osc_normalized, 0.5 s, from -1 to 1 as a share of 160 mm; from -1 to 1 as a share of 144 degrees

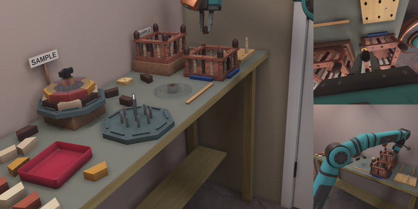R 866 -80 1013, -10 22 -97, -92 -40 1, 23. Camera -127 950 1324, 73 -54 -41, -63 -77 -9

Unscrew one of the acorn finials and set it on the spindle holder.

[-0.003, -0.346, -0.173, 0.000, -0.002, -0.386, 1.00]
